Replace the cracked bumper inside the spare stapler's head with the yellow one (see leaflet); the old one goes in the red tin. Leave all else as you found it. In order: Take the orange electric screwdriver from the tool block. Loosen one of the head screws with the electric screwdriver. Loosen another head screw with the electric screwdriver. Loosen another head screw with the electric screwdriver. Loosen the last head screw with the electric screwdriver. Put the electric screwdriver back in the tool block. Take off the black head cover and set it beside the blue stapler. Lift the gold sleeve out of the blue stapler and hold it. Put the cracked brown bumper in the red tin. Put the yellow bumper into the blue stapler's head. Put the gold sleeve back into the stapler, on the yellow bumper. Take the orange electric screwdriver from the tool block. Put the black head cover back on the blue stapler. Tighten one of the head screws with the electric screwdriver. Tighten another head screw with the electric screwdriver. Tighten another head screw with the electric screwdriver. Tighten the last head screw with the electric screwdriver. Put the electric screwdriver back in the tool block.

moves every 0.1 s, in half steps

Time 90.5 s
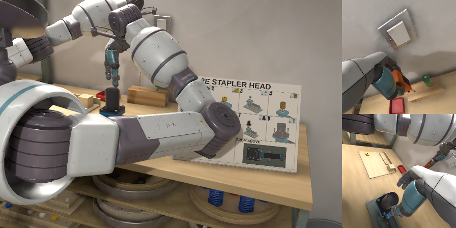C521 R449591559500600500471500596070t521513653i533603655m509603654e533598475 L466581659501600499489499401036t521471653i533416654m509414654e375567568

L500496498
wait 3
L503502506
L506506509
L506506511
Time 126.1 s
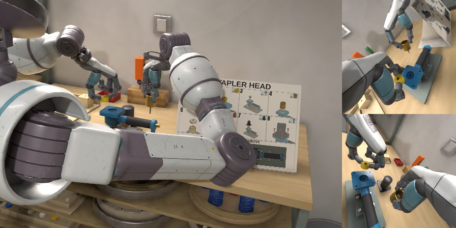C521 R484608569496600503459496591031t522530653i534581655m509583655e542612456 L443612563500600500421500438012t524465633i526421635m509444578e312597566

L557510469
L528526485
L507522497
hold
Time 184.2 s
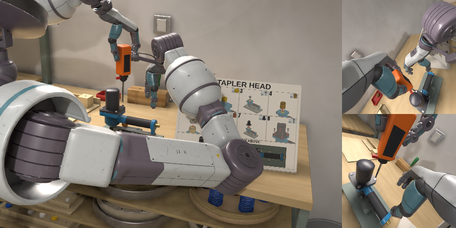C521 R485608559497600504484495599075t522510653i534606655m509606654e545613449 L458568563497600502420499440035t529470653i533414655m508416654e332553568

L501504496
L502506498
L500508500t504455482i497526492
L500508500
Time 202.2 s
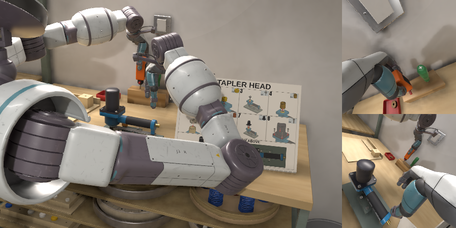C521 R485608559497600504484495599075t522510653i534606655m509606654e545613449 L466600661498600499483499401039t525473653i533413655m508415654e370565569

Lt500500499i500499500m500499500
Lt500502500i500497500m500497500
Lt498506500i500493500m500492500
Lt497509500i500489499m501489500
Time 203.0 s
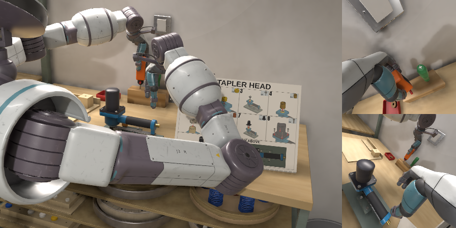C521 R485608559497600504484495599075t522510653i534606655m509606654e545613449 L466601661498600499483498401058t522481653i533403655m509404654e370566569

L500478500
L500454500
L502430500
L501418494m501500500
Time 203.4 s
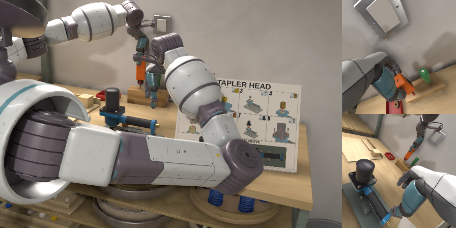C521 R485608559497600504484495599075t522510653i534606655m509606654e545613449 L466592661498600499483498401056t522481653i533404655m509404655e371562569

Re500500502 L493424473e489458494
L482436450e458460502
L472450428
L472460418
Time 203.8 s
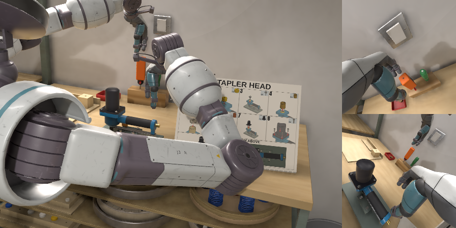C521 R485608559497600504484495599075t522510653i534606655m509606654e545613449 L463578652498600499483499401056t522481653i533404655m509404655e364554568

L476472427
L484484446
L493494473
L498500492
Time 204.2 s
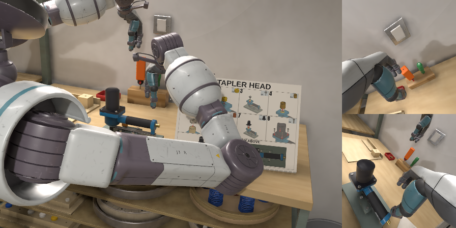C521 R485608559497600504484495599075t522510653i534606655m509606654e545613449 L459573640498600500483500401056t522481653i533404655m510404655e354553569

hold
hold
hold
hold
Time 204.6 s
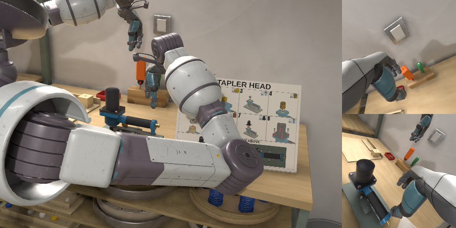C521 R485608559497600504484495599075t522510653i534606655m509606654e545613449 L459573640498600499483499401056t522481653i533404655m510404655e354553569

hold
hold
hold
hold
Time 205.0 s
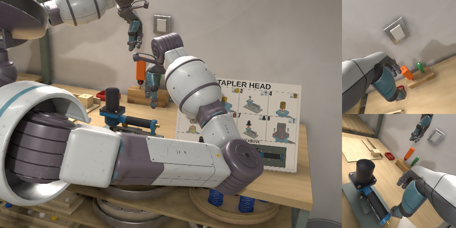C521 R485608559497600504484495599075t522510653i534606655m509606654e545613449 L459573640498600499483498401056t522481653i533404655m510404655e355553569

hold
hold
hold
hold
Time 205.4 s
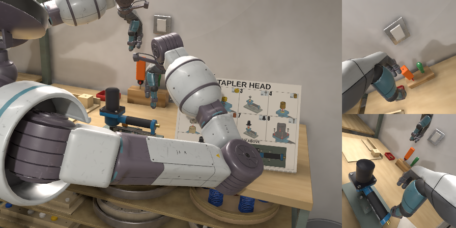C521 R485608559497600504484495599075t522510653i534606655m509606654e545613449 L459573640498600499483498401056t522481653i533404655m510404655e355553569

done
